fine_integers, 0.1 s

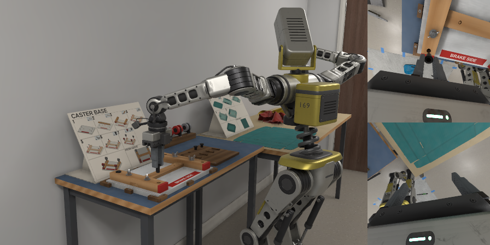R 291 -408 319, 0 0 -100, 0 -100 0, 110. L 146 653 119, 0 0 -100, 28 -96 0, 21. Base. Camera -857 1342 506, 76 -62 -19, -63 -78 0
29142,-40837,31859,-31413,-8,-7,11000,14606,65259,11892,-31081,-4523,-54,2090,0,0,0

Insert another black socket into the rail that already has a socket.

29142,-40826,31840,-31412,-5,-3,11000,14465,65243,11093,-31078,-4529,-56,28,0,-2,0
